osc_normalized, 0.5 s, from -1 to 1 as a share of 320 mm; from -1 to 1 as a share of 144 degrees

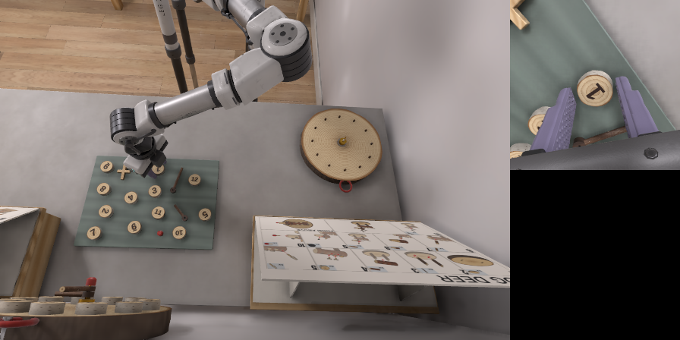R 646 -154 811, -1 1 -100, -88 48 1, 40. Base. Camera 970 70 1558, -38 7 -92, 5 100 5

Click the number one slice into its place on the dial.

[0.000, -0.001, -0.015, 0.000, 0.000, 0.000, 0.59, 0.000, 0.000, 0.000]
